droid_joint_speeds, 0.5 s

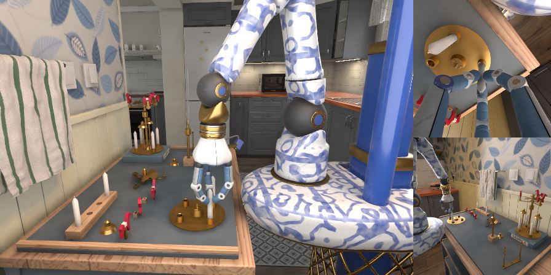R joints -20 6 7 141 -1 32 -74, 316 129 908, 3 1 -100, -20 98 1, 9, tips 0 -12 146, 9 5 146, -13 8 146. Torso joints 517. Camera 321 668 1191, 1 -97 -25, -100 -1 -1

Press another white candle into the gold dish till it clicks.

[0.02, -0.18, 0.00, -0.09, 0.04, 0.27, -0.04, 0.78, 0.000, -0.028, 0.002, 0.026, 0.016, 0.002, -0.024, 0.013, 0.002, 0.000]
